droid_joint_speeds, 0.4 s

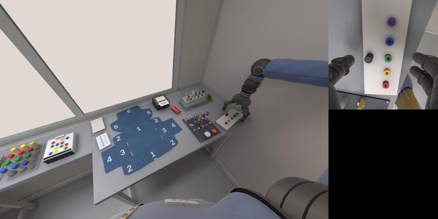R joints 122 74 -134 108 -75 4 -88, 618 -607 59, 0 0 -100, -88 -48 0, 113, tips 0 -69 177, 15 67 178, -15 67 178. Torso joints 750. Base. Camera 136 -21 668, 70 -10 -71, -14 -99 -1

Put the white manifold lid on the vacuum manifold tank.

[-0.10, 0.01, 0.07, -0.01, 0.02, -0.03, -0.01, 0.26, 0.000, 0.000, 0.000, 0.000, 0.000, 0.000, 0.000, 0.000, 0.000, -0.002, 0.000, 0.000, 0.000]
